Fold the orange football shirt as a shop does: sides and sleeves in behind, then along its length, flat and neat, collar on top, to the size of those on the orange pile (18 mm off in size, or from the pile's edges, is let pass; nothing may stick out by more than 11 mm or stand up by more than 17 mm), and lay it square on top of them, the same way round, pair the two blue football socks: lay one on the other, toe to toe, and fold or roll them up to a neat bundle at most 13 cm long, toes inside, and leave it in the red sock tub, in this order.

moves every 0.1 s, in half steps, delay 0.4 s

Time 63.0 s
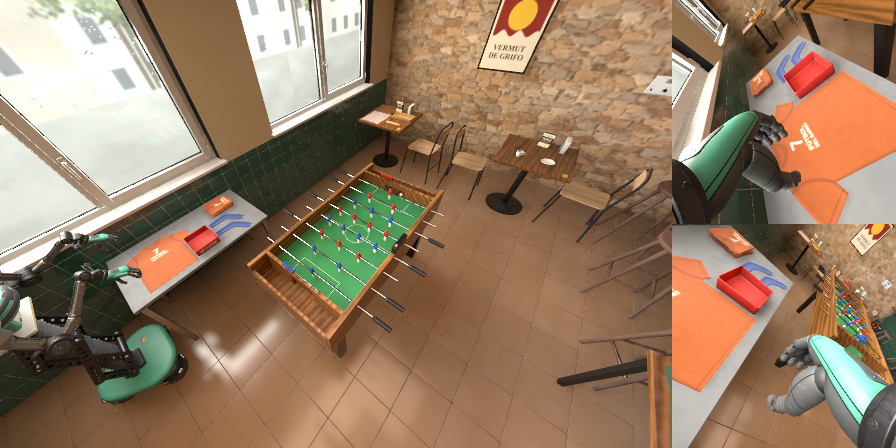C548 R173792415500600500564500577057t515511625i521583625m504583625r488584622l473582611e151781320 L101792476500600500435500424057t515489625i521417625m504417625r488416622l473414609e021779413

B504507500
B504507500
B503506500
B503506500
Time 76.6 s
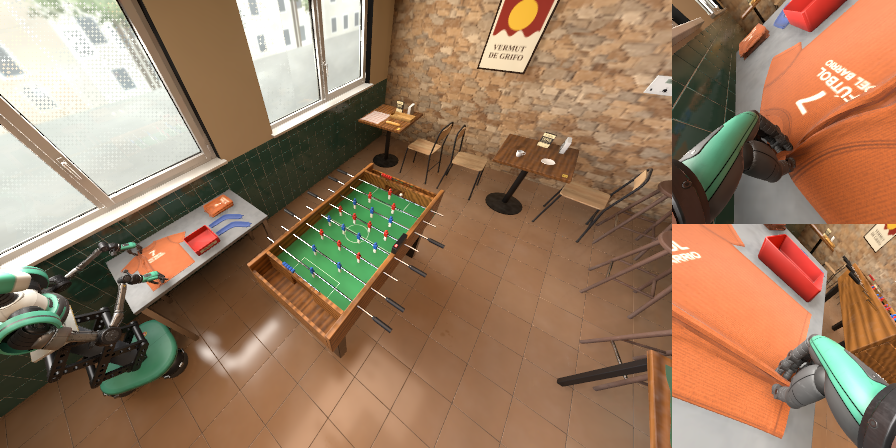C548 R156858445501600501564499577009t515529625i521553626m504554625r488553622l473590609e153832343 L078858509501600501436502423006t515468625i521446626m504446626r488447622l472445609e009827427

Rt503527490i498487495m501494496l500499500 Lt502481494i499509497m500504498
Rt505540481i497480490m501490494 L498508500t504465485i498517492m500506495
Rt506542478i498477488m501488493l500499500 Lt506454475i497523488m501510493
Rl500501500 Li497524488
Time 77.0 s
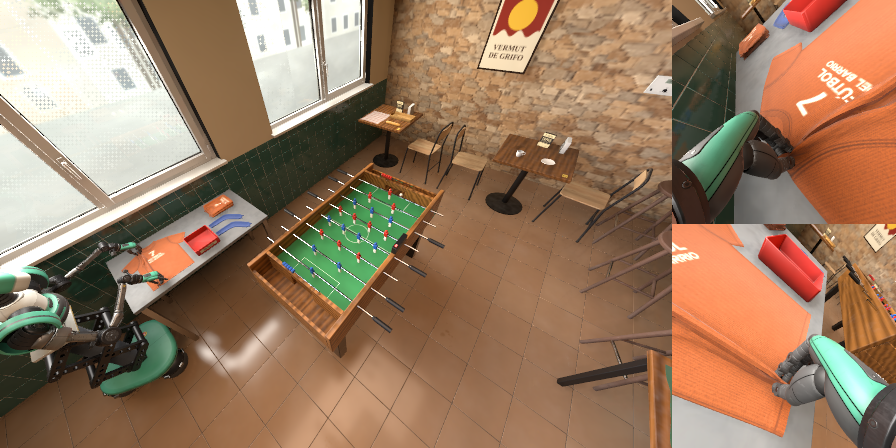C548 R156858445501600501564499577004t515530625i521549625m504549626r488547621l473590609e153832343 L079858509501600501436502423002t515467625i521450626m504450626r488452622l472451609e009827427

R502506500
Rt506542478
hold
R504502500m502488494 L500504502
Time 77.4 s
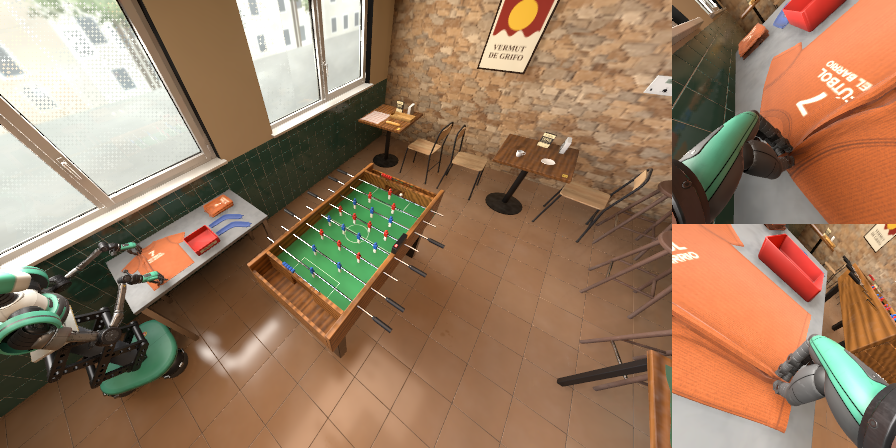C548 R156858445501600501564499577001t515533624i521549625m504549625r488546621l473586610e153832343 L078858509501600501436502423001t515465625i521449626m507449625r488452622l472451609e009827427

R506494500i497476487 L500496504
R508486502m502487493 L502488506500502502500
R508478504t506542477i497475487 L502478508
R508472506 L503472510
R510468508 L505470512
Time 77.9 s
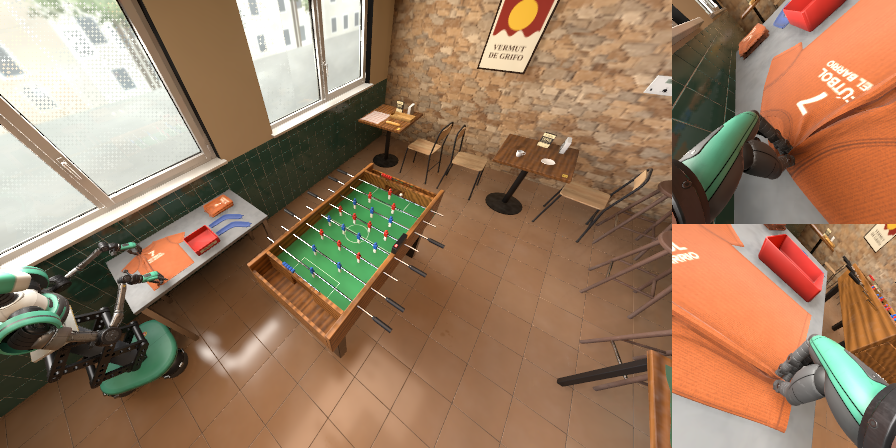C548 R156858445501600501564499577001t515534624i521549625m503550625r488547621l472588610e153832343 L078858509501600501436501423001t516465625i521450626m509449625r488453622l472451609e009827427

R513468511 L509470514
R515468515e517486521 L511470517
R515470515e529478521 L513470517
R515470517e529476521 L515470517
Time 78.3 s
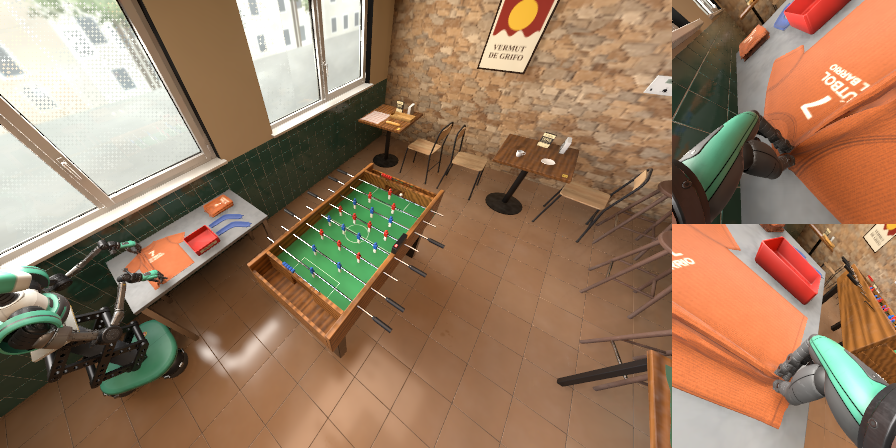C548 R158853446501600501564499577000t515534624i521549625m505550626r488547621l472588610e154831346 L079853511500600501436501423001t516465625i521450626m509449625r488453622l472451609e010825431

R515472517e517482523 L515472519
R515476519e509486522 L515476519
R513482517e509486520 L513482515
R511484515e513486515 L511484513
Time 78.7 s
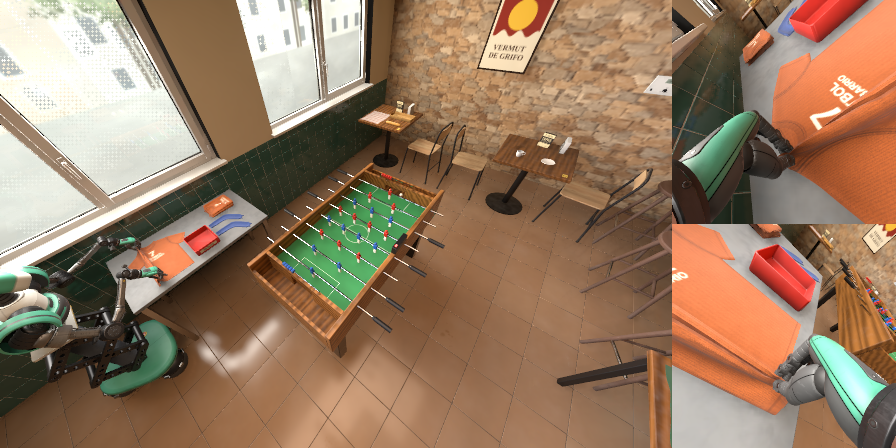C548 R161848449501600501564499577000t515534624i521549625m505550626r488547621l472588610e157828349 L081848514500600501436501423001t516465625i521450626m509449625r488453622l472451609e012824434

R508490508e511488511 L508490508
Re506494504
R500498500
hold
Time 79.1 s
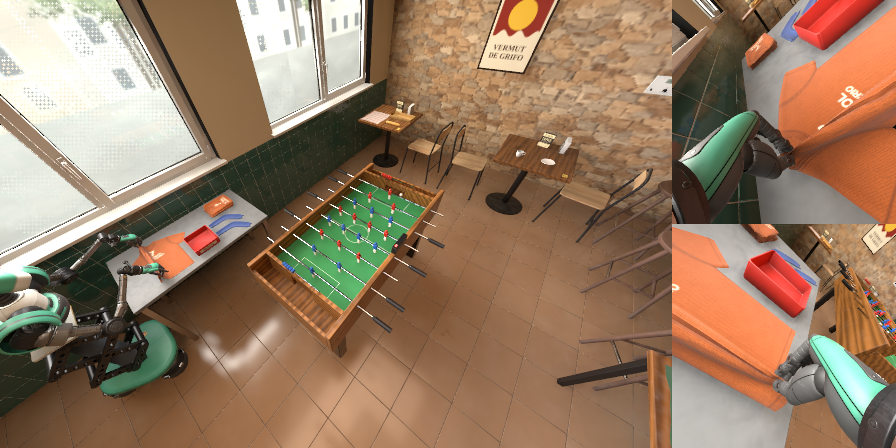C548 R164842453501600500564499577000t515534624i521549625m505550626r488547621l472588610e161824355 L085842518500600501436501423001t516465625i521450626m509449625r488453622l472451609e016822440

hold
hold
R504492506 L504492506
R509482512 L509482512
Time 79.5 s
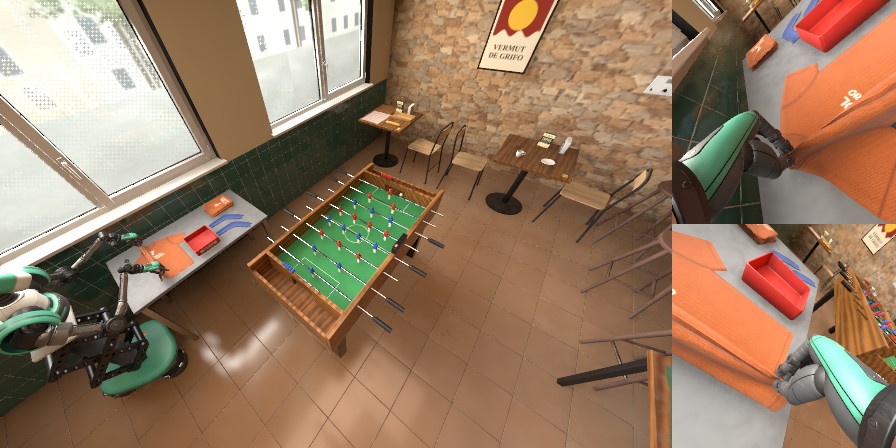C548 R165841454501600501564499577000t515534624i521549625m505550626r488547621l472588610e162823355 L086841519500600501436501423001t516465625i521450626m509449625r488453622l472451609e016822441

R515474517e517478519 L515474519
R517470519e527468521 L517470521
R521464523e525466525 L519464523498498500500
R523460527e523462527 L521460527
R525456529e525456527 L525458529
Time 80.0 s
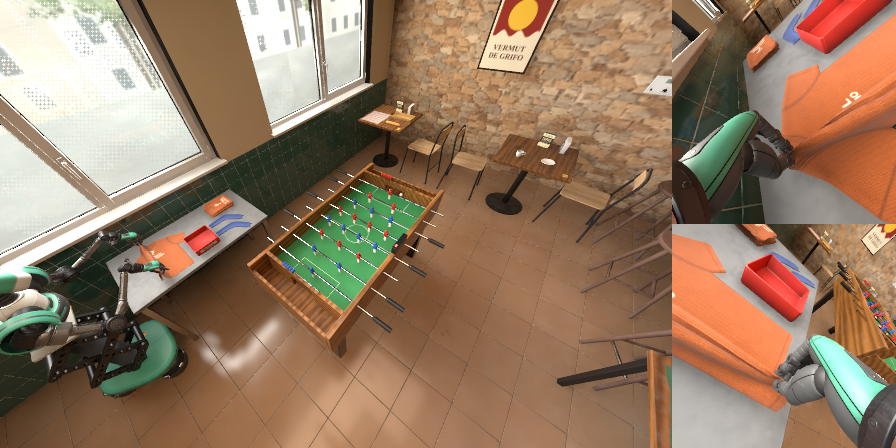C548 R166839455501600501564499577000t515534624i521549625m505550626r488547621l472588610e163821358 L087839521500600501436501424001t516465625i521450626m509449625r488453622l472451609e019820444

R525454529e519460529 L526456531
R525456529e508466530 L524456531
R525456529 L524456531
R525454527502502500500 L525456529
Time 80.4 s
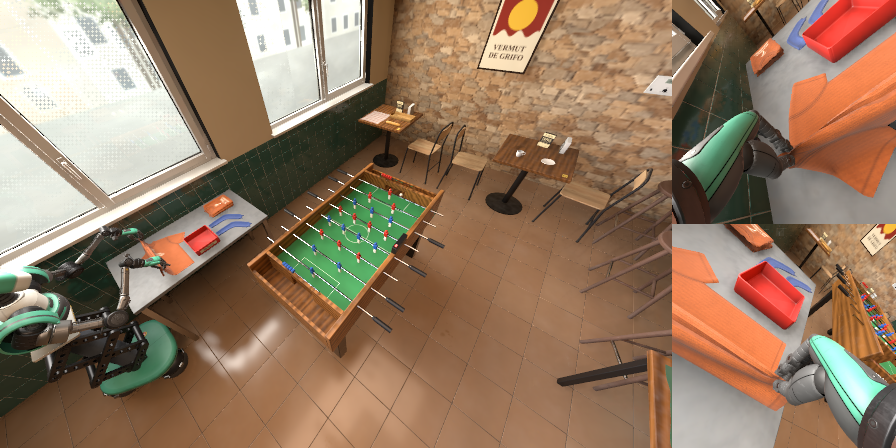C548 R170831461501600500564499577000t515534624i521549625m505550626r488547621l472588610e168812363 L091831526500600500436500423001t516465625i521450626m509449625r488453622l472451609e025816451

R523458527 L523460527
R521462523 L519462525
R519466521 L519466521
R515472517 L515472519
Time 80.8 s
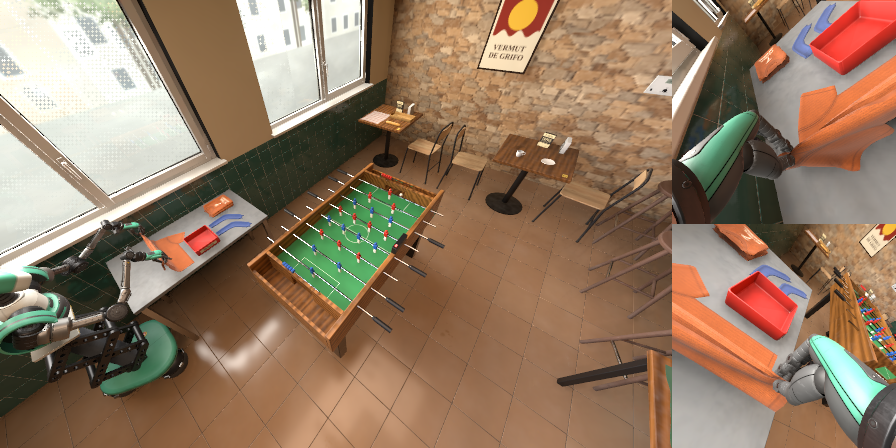C548 R175823467501600500564499577000t515534624i521549625m505550626r488547621l472588610e170807369 L096823532500600500436500423001t516465625i521450626m509449625r488453622l472451609e031812456

R511478515 L511478515
hold
R502496502
hold
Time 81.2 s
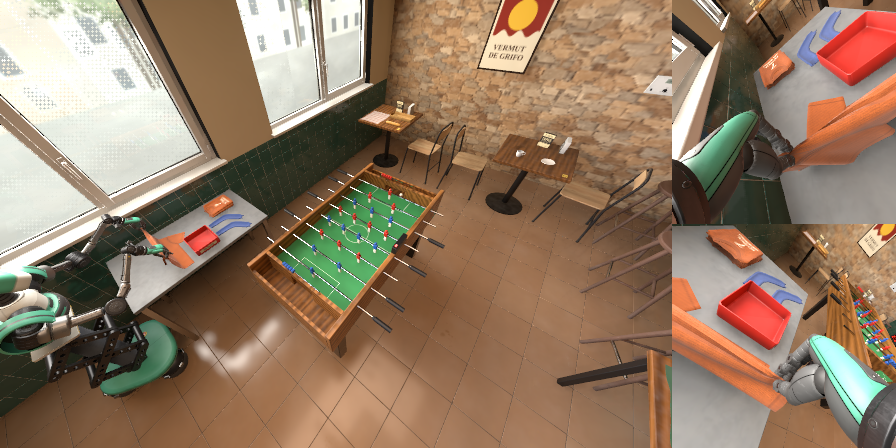C548 R179815472501600501564499577000t515534624i521549625m505550626r488547621l472588610e169800374 L101815537500600500436500423001t516465625i521450626m509449625r488453622l472451609e037806461

R500498498 L500498500
hold
hold
hold
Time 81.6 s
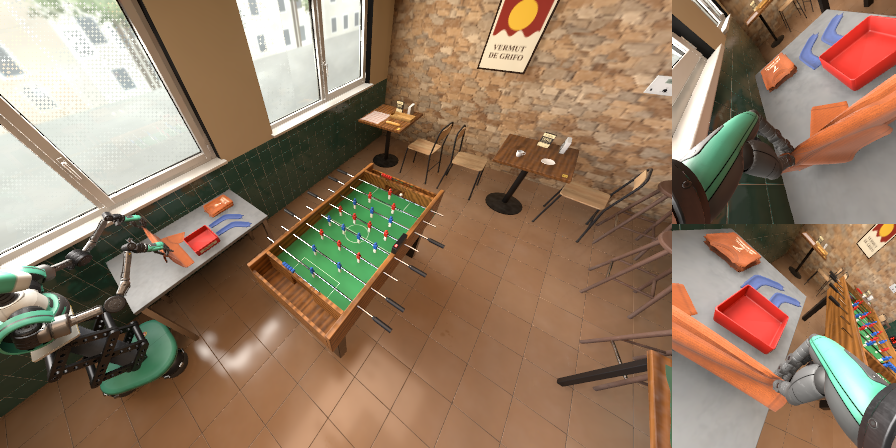C548 R181812474501600501564499577000t515534624i521549625m505550626r488547621l472588610e169798376 L102812539500600500436500423001t516465625i521450626m509449625r488453622l472451609e040803462

hold
hold
hold
hold
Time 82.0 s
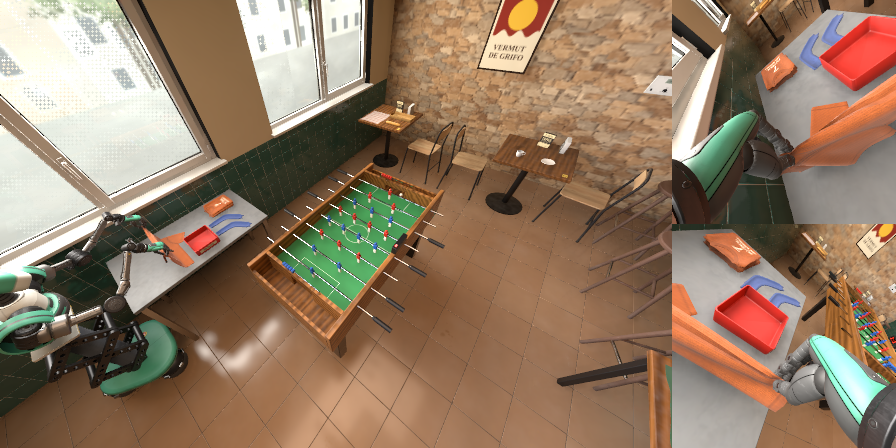C548 R181812474501600501564499577000t515534624i521549625m505550626r488547621l472588610e169798376 L103812539500600500436500423001t516465625i521450626m509449625r488453622l472451609e040803462

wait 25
R498504496 L496504496
R494510492 L492510492
R491516488 L491514490502498500500
R489518485500498500500 L489516487
R489520483 L487520483
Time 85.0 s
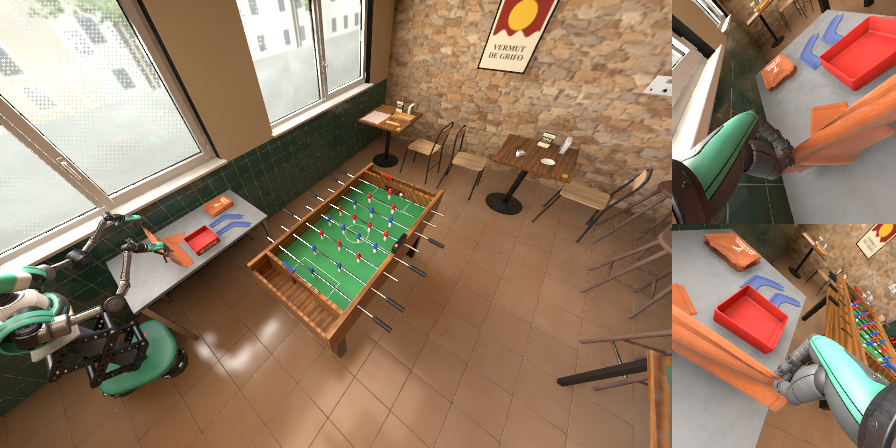C548 R181813474501600501564499577000t515534624i521549625m505550626r488547621l472588610e169798376 L102813539500600500436500423001t516465625i521450626m509449625r488453622l472451609e039804462

R487524483 L487522481
R485524481 L485524481
R483526479 L483526479
R481528477 L481528477
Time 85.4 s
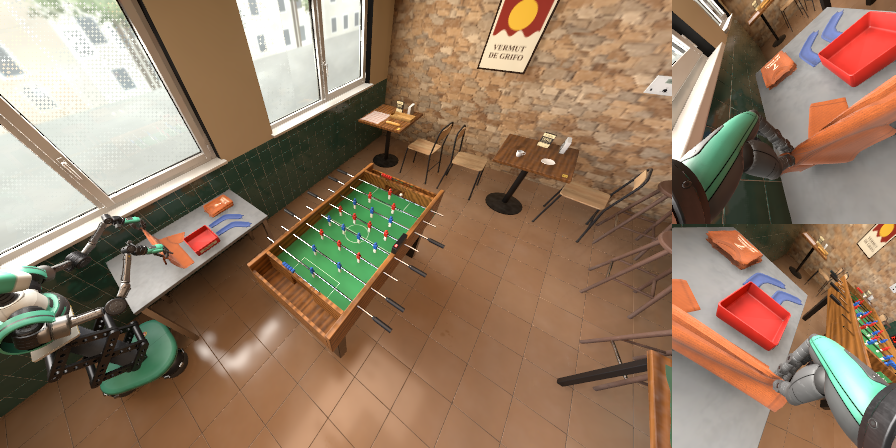C548 R179817471501600501564499577000t515534624i521549625m505550626r488547621l472588610e169802373 L100817536500600501437501423001t516465625i521450626m509449625r488453622l472451609e036807460

R479530475e511514475 L479528475
R479530473e511512473 L479528473
R479530473e505518474 L479528473
R477530473 L477530473
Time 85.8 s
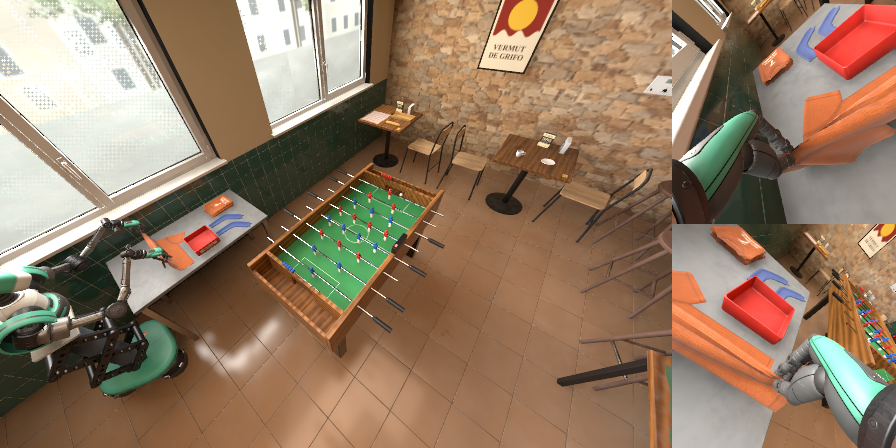C548 R175822467501600501564499577000t515534624i521549625m505550626r488547621l472588610e169807368 L097822532501600501437501423001t516465625i521450626m509449625r488453622l472451609e031812456

R477530473 L477532473
R475530473 L477530473
R477532473 L477530471
R477532473 L477530471500502500500
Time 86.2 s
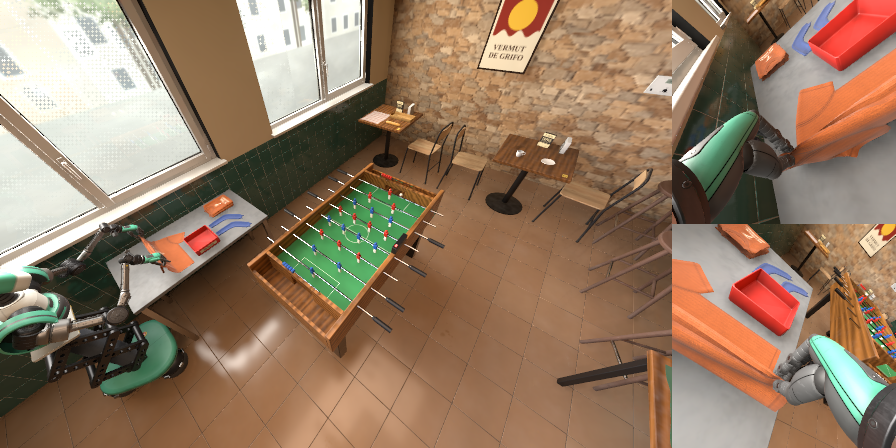C548 R171829461501600501564499577000t515534624i521549625m505550626r488547621l472588610e171811362 L092829527501600501437501422001t516465625i521450626m509449625r488453622l472451609e024816450

R477530473 L477530473
R479530473 L477528475
R479528475 L479528475
R479524475 L479524475
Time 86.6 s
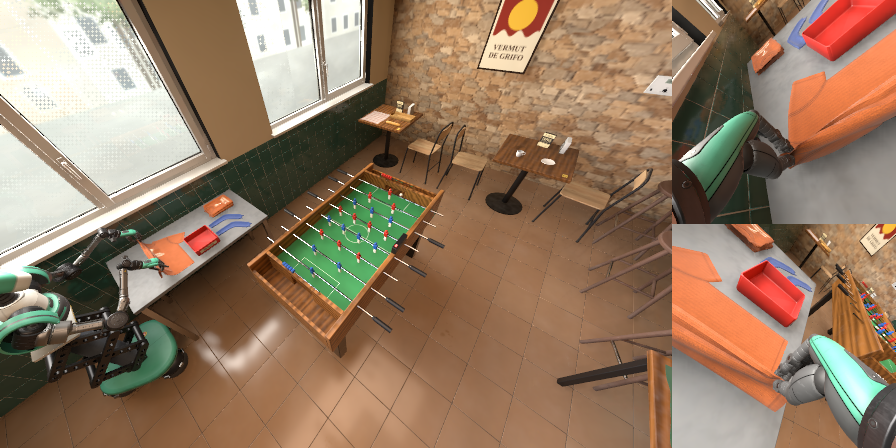C548 R166836455501600501564499577000t515534624i521549625m505550626r488547621l472588610e170816357 L087836521501600501437502423001t516465625i521450626m509449625r488453622l472451609e018820444

R479522475 L481522475
R481520475498500500500 L481518475
R481516477 L481516477
R483514479 L483514479
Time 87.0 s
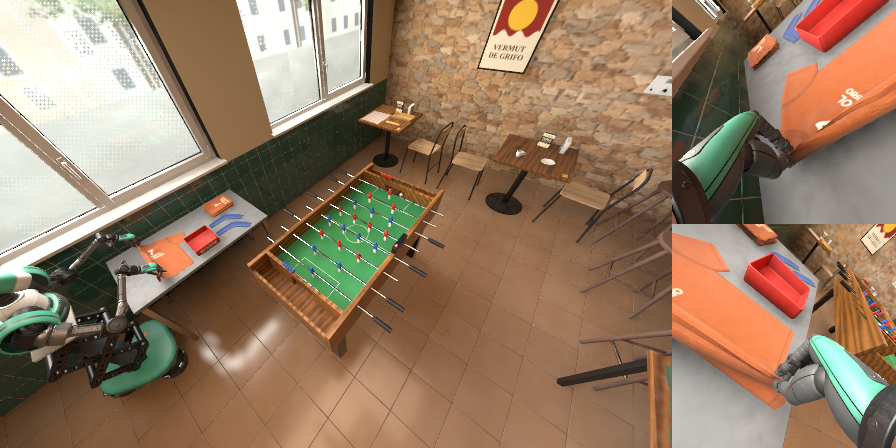C548 R161842450501600501564499577000t515534624i521549625m505550626r488547621l472588610e169819351 L082842515501600501436502423001t516465625i521450626m509449625r488453622l472451609e012822437

R485512481 L485512481
R487508483 L487508483
R489506487 L489506487
hold
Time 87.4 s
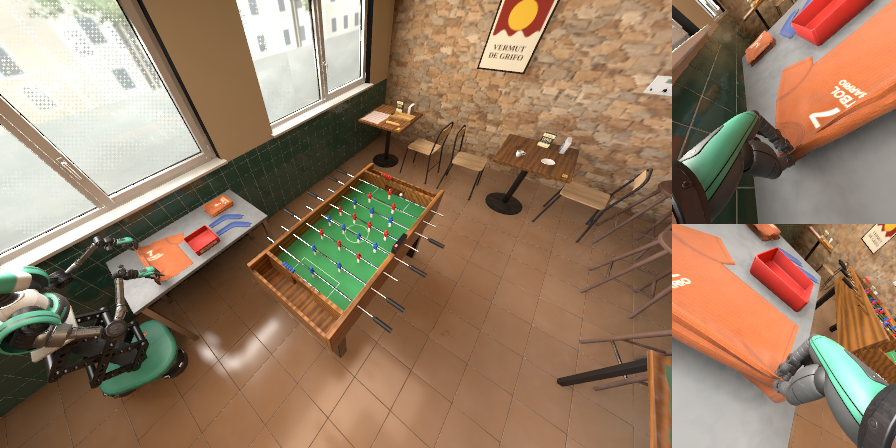C548 R157846445501600501564499577000t515534624i521549625m505550626r488547621l472588610e168822347 L078846510501600501437502423001t516465625i521450626m509449625r488453622l472451609e008824432

R498502498 L498500498
hold
hold
hold
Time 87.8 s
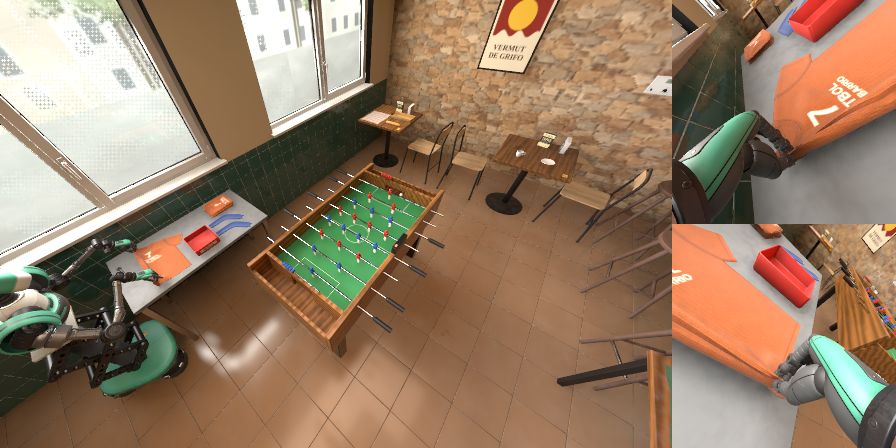C548 R155847442501600501564499577000t515534624i521549625m505550626r488547621l472588610e167823345 L076847508501600501437501423001t516465625i521450626m509449625r488453622l472451609e006824429

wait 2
R496502496504500498500 L496502496504500496500
R492506492508500494500 L494506492508500492500
R491510488512500491500e503502474 L491510486510500491500
R489512485515500487500 L489512485513502489500
R489514485517500485500 L487514483517502487500
R487516485517500485500 L487516485519500485500
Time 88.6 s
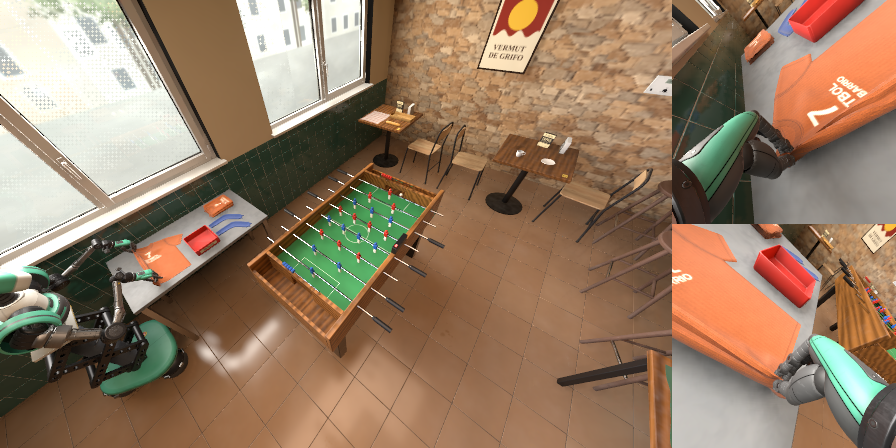C548 R154848442501600502564497577000t515534624i521549625m505550626r488547621l472588610e167824343 L076848507503600503437504423001t516465625i521450626m509449625r488453622l472451609e005825425

R487516485517500485500 L487516485517500485500m496511494
R489516485517500485500 L489514485517500485500
R489514487517498487500 L489512487517500487500
R491512490517498487500 L493512490515500487500t506456476m502512494
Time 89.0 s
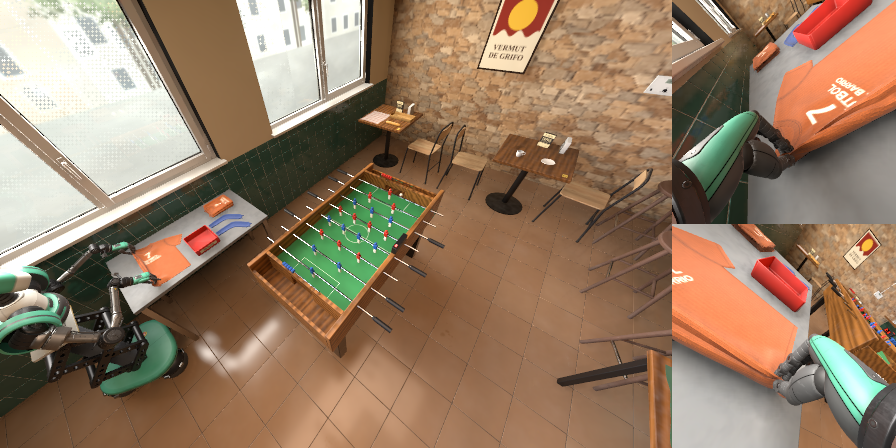C548 R152850439511598514563482576000t515534624i521549625m505550626r488547621l472588610e167825336 L074851504511598514437518424001t516465625i521450626m509449625r488453622l472451609e002827413

R492510492513500489500 L494510492513500489500i497525487
R496508494508502492500 L494508494510500493500
R498504498506500496500
L498500500502500498500
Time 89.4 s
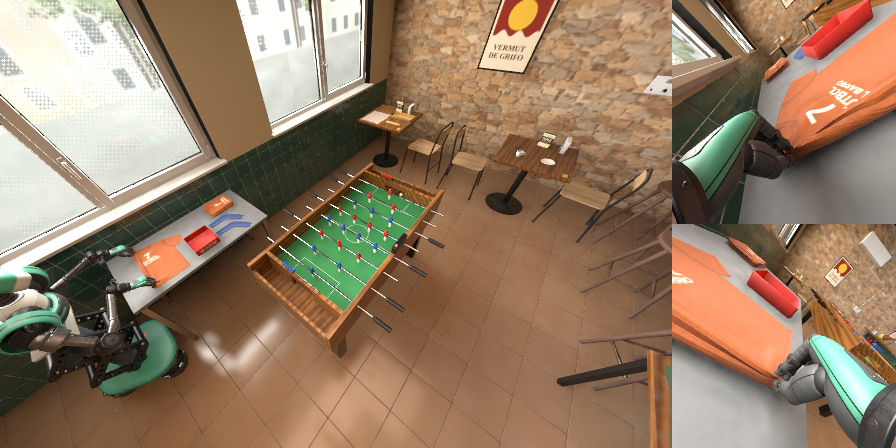C548 R150853437521594526560467573000t515534624i521550625m505550626r488547621l472588610e166826330 L072854502521594526440533428000t515464625i521449626m501450625r488453622l472451609e000827402

hold
L500500500
Rt505541478i496476487 Lt506458477i497525487
R500498498t503530486i498486493m500495495r499505501l500498501 Lt504469486i498515493m503505496r499495500l499494501
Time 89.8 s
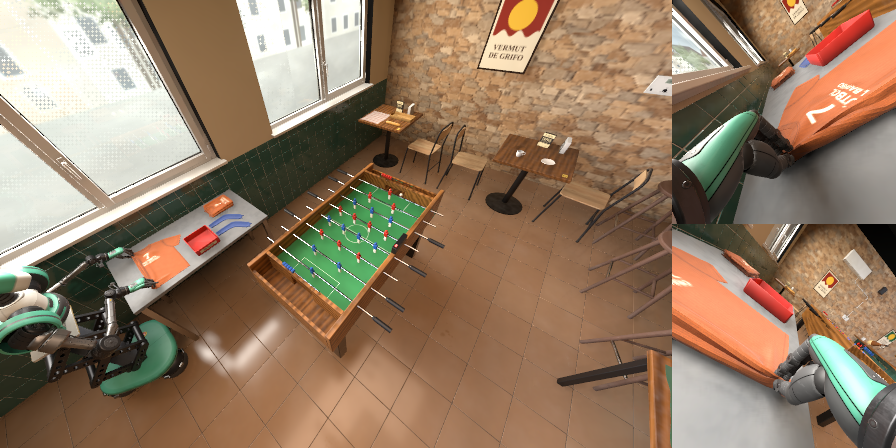C548 R150855436526591532558459571000t515535624i521550625m505550626r488547621l472588610e165827328 L071855501526591531441541430000t515464625i521449626m501450625r488453622l472451609e000827399

Rt501507497i499505500m499511500r497520503l500492501 L498500498t501494497i500496499m502488501r498485501l498485501
R498500496t499489500i500519500m499517500r498525502l502485500 L498498498t500513500i501483501m501481501r499479501l500478500
R498500496500502500500t499485501i499520500m499514499r500519500l501488499 L498498498t501517500i503481499m501486499r500479501l500483500
R498500496t499482501i499519498m500514499r501508498l500495499 L498498496t500520500i502481498m501487499r501488499l501491499
R496498498t500492500i499508499m500507499r501503498l500499499 L498500496498500500500t500508500i501492499m501494500l501495499
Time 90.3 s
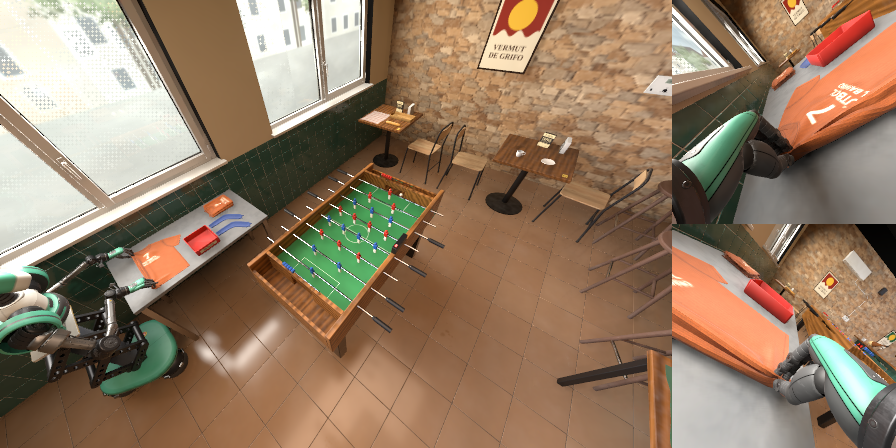C548 R150855436525591532558459571001t516536624i522552626m505554626r487552622l472586610e165827328 L071855501526591532442541430001t514463624i517446626m503447625r487448622l471445610e000827398

R496498498498500498500t500498500i500502500m500504500 L498500498t500501500i500499500r501499499
Rt500501500i500498501 L498500498
R500500498500500500500
R500500498i500499500 Lm500501500
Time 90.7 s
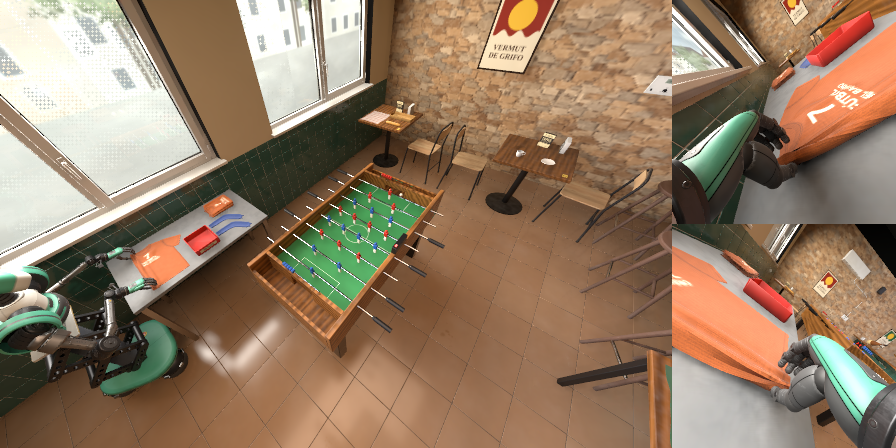C548 R149855435526591531559459570036t515521624i521573625m504571625r487571622l472574609e165827328 L070855501526591531442541430037t515480624i521426625m504429625r487429622l472429610e000827398

hold
hold
R490492492498500502500 L491490490498500502500
R485480483496500504500e504498500 L485480481496500504500
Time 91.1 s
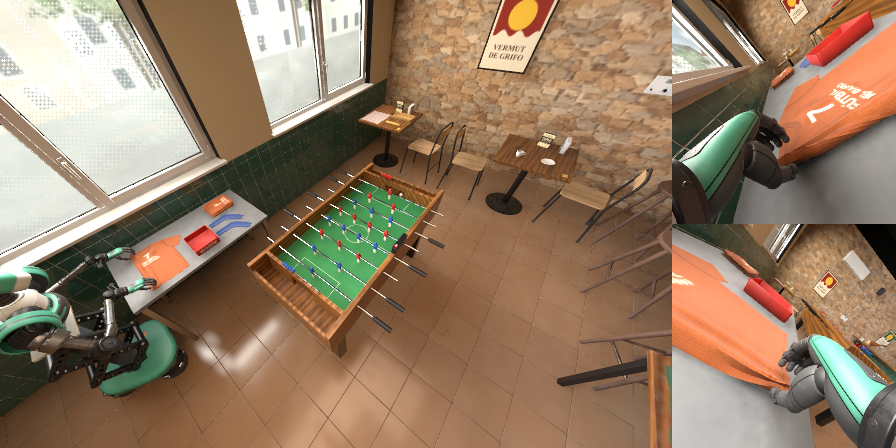C548 R149855435526591531559459570035t515522624i521571625m504572625r487572621l473574609e165827328 L070855500526592531442540430035t515478624i521428625m504428626r488428622l472426609e000826398

R489466487494500506500e508496508 L489466487494500506500
R498456500490500509500e509494520 L498456498492500510500
R509450514487500511500 L511450513487500511500
R521450525485500511500 L523452525485500513500
R532460538485500513500 L532462538485500513500
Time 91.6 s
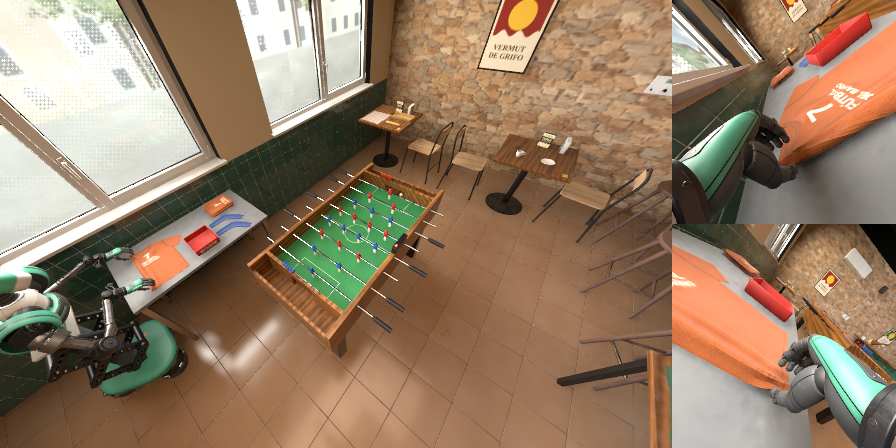C548 R147852433524592529559462571035t515522624i521571625m504572625r487572621l473574609e165827328 L068852498524593529441538429034t515478624i521428625m504429626r488428622l472426609e000825397

R542472548485500513500 L540474550485500511500
R551480561487500511500 L549482561485500511500
R557484567487500511500 L555486567487500511500e553486607
R557490567487500511500 L555492567489500511500
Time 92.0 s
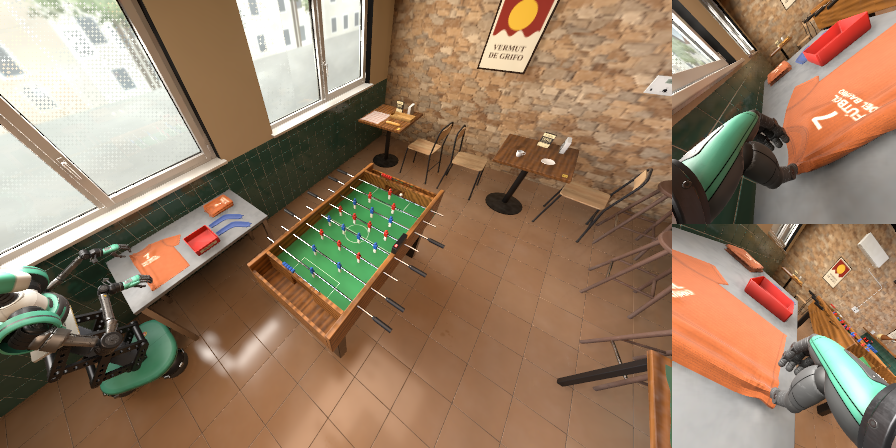C548 R148843435518596522562472574035t515522624i521571625m504572625r487572621l473574609e166826334 L070843500518596522439528426034t515478624i521428625m504429626r488428622l472426609e000825407

R553496563490500509500e507470554 L551498565490500509500
R547504554494500508500e506472544 L545506558492498508500
R544514548496500504500 L542514550494498504500
R538524542496500504500 L538524542496500502500
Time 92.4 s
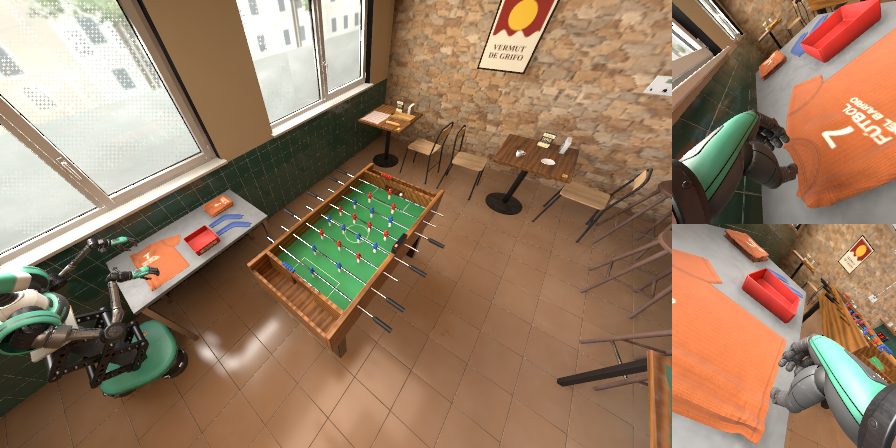C548 R160838449508599510564488576035t515522624i521571625m504572625r487572621l473574609e168821350 L081839514508599510437513424034t515478624i521428625m504429626r488428622l472426609e008822435

R534526538496500504500 L534526538498500502500
R528526531 L526526531498500502500
R521520525498500500500 L521520525498500502500
R511510513 L511512513
